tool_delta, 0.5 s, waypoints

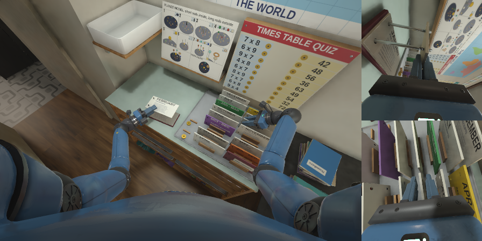R 376 732 444, -54 77 34, 54 0 84, 24. L -157 719 528, 77 -1 64, 0 -100 0, 9. Base. Camera 821, 0 85 52, 100 0 0

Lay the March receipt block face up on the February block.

R500500500500500500476 L500500500500500500492 B500500500
